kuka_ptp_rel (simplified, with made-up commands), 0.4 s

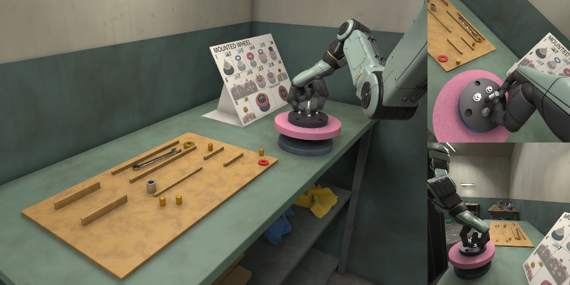R joints 39 38 71 31 -96 -63, 639 -314 100, -7 -4 -100, 86 51 -8, 3, tips 19 39 131, 25 68 132, 8 54 76, -14 51 67. Torso joints 693. Base. Camera -116 556 493, 75 -52 -41, -57 -82 0

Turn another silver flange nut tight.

PTP_REL {A1 -0.69, A2 10.38, A3 -20.00, A4 2.18, A5 -7.93, A6 -30.09}
GRIP(7.2)
SET_thumb({thumb_x 2.1, thumb_y -0.3, thumb_z -1.1})
SET_index({index_x -1.2, index_y 4.8, index_z -0.2})
SET_middle({middle_x 0.0, middle_y -1.9, middle_z 9.4})
SET_ring({ring_x 0.0, ring_y -1.3, ring_z 8.6})
